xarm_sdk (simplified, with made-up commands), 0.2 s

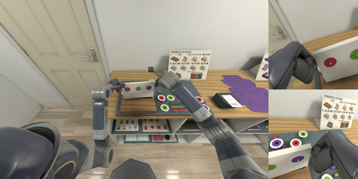R 610 -10 193, 21 35 -91, 94 -34 9, 0, tips 21 44 80, 16 53 126, 6 43 75, -10 40 66, -22 38 60. L 540 231 171, 43 -22 -88, -86 -40 -32, 0, tips 21 -44 80, 17 -48 125, 6 -44 74, -10 -40 66, -22 -39 60. Base. Head 14 45. Camera 113 20 629, 68 17 -71, 25 -97 0
right.set_servo_cartesian([610.5, -9.8, 192.8, 174.7, -23.4, 72.1])
right.set_gripper_position(0)
right.move_thumb(21.4, 44.1, 80.2)
right.move_index(16.4, 52.6, 125.9)
right.move_middle(5.9, 43.4, 74.5)
right.move_ring(-9.5, 39.8, 66.5)
right.move_little(-22.2, 38.3, 59.6)
left.set_servo_cartesian([540.5, 231.0, 171.5, -160.2, -21.3, -72.3])
left.set_gripper_position(0)
left.move_thumb(21.4, -43.8, 80.3)
left.move_index(17.1, -48.5, 124.6)
left.move_middle(6.2, -43.6, 74.3)
left.move_ring(-10.3, -40.1, 66.1)
left.move_little(-21.8, -39.0, 60.0)
base.move(0.0, 0.0, 0.0)
head.move(14.3, 45.2)

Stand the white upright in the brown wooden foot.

right.set_servo_cartesian([606.5, -0.4, 192.2, 174.9, -23.9, 73.2])
right.move_thumb(21.7, 44.4, 80.9)
right.move_index(20.4, 34.6, 118.9)
right.move_middle(6.0, 43.4, 74.9)
right.move_ring(-9.5, 39.8, 66.4)
right.move_little(-22.2, 38.3, 59.5)
left.set_servo_cartesian([542.2, 221.5, 173.5, -160.0, -21.8, -73.5])
left.move_thumb(21.3, -44.4, 80.8)
left.move_index(17.2, -50.2, 124.5)
left.move_middle(6.0, -43.3, 74.4)
left.move_ring(-10.3, -40.2, 66.0)
left.move_little(-21.7, -39.0, 59.9)
base.move(0.1, -0.1, 0.0)
